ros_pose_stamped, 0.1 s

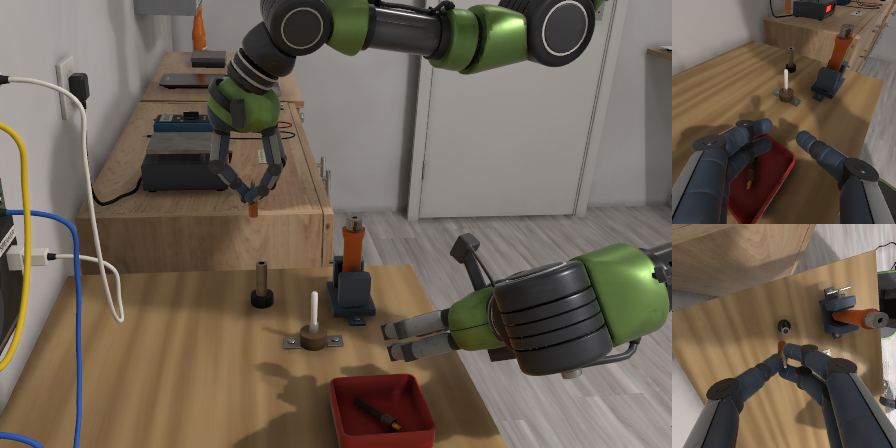R 655 -47 176, -7 -5 -100, -100 4 6, 0, tips 0 -8 145, 12 8 146, -12 1 144. L 456 150 91, 61 -56 -56, -72 -68 -10, 25, tips 0 22 145, 12 -21 146, -12 -20 146. Camera 543 773 491, 0 -92 -40, -100 -1 4
right_pose: {position: {x: 0.6554, y: -0.0474, z: 0.1765}, orientation: {x: 0.695, y: -0.718, z: -0.005, w: 0.041}}
right_gripper: {position: 0.0000}
right_thumb: {thumb_x: 0.0000, thumb_y: -0.0080, thumb_z: 0.1448}
right_index: {index_x: 0.0115, index_y: 0.0076, index_z: 0.1463}
right_middle: {middle_x: -0.0115, middle_y: 0.0006, middle_z: 0.1435}
left_pose: {position: {x: 0.4560, y: 0.1500, z: 0.0913}, orientation: {x: 0.800, y: -0.372, z: 0.448, w: 0.144}}
left_gripper: {position: 0.0254}
left_thumb: {thumb_x: 0.0000, thumb_y: 0.0219, thumb_z: 0.1451}
left_index: {index_x: 0.0115, index_y: -0.0209, index_z: 0.1463}
left_middle: {middle_x: -0.0115, middle_y: -0.0204, middle_z: 0.1461}

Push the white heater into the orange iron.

right_pose: {position: {x: 0.6557, y: -0.0475, z: 0.1762}, orientation: {x: 0.695, y: -0.718, z: -0.005, w: 0.041}}
right_thumb: {thumb_x: 0.0000, thumb_y: 0.0019, thumb_z: 0.1407}
right_index: {index_x: 0.0115, index_y: -0.0087, index_z: 0.1385}
right_middle: {middle_x: -0.0115, middle_y: -0.0030, middle_z: 0.1417}
left_pose: {position: {x: 0.4646, y: 0.1337, z: 0.0906}, orientation: {x: 0.768, y: -0.332, z: 0.520, w: 0.173}}
left_gripper: {position: 0.0251}
left_thumb: {thumb_x: 0.0000, thumb_y: 0.0214, thumb_z: 0.1450}
left_index: {index_x: 0.0115, index_y: -0.0210, index_z: 0.1463}
left_middle: {middle_x: -0.0115, middle_y: -0.0206, middle_z: 0.1461}
